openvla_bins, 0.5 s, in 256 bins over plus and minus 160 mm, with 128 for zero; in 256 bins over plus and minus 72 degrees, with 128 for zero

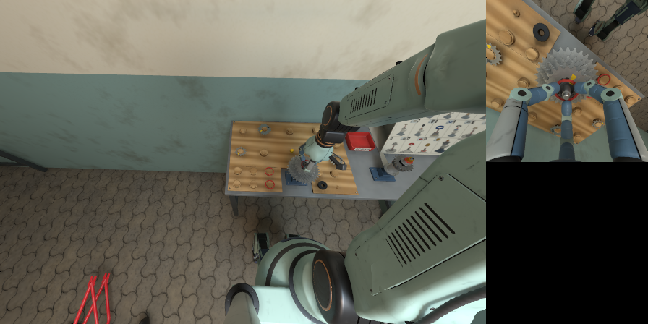R 252 4 631, 1 47 88, -100 6 -3, 28, tips 0 -22 146, 19 10 145, -20 11 146. Base. Camera 1507, 0 -46 -89

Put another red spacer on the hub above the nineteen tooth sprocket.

128 129 130 129 129 128 24 128 128 128 128 128 128 128 128 128 128 128 128
